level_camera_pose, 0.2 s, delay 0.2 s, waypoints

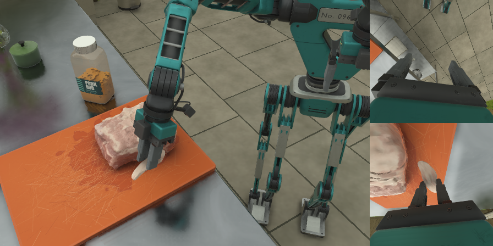R -118 646 556, -26 93 -25, 67 -1 -74, 27. L 356 495 626, 0 100 0, 96 0 -26, 94. Camera 1643, -3 69 73, 100 4 0
R471661389474593475567499426027 L589624407500600500596500474094

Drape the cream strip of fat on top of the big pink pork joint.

R466644404477596484556499417026
